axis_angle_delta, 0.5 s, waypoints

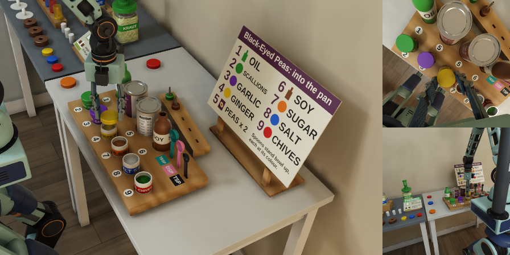R 359 32 121, 0 -1 -100, 82 -57 1, 52. Base. Camera 21 -940 951, 41 64 -65, 86 -50 5

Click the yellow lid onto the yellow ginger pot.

position: 0.0 0.6 0.1; rotation: 1.00 0.01 0.04 0.4; gripper: 4.0
base: 0.0 0.0 0.0
